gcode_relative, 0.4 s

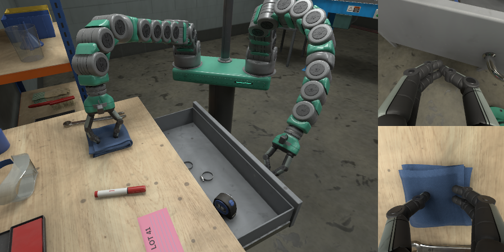R 883 -245 183, 21 10 -97, 66 -75 6, 42, tips 0 -30 145, 12 29 146, -12 29 147. L 758 309 37, 60 -37 -71, -53 -85 0, 0, tips 0 5 145, 12 -4 146, -12 -5 146. Camera 1422 225 694, -77 -25 -59, -29 96 -3

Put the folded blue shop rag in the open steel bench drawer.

T1 G91 G1 X0.0 Y0.0 Z-1.8 A-1.2 B-1.0 C0.0 S32.6
T1 M100 (thumb) 0.0 7.0 -2.0
T1 M100 (index) 0.0 -5.6 -0.9
T1 M100 (middle) 0.0 -5.3 -1.0
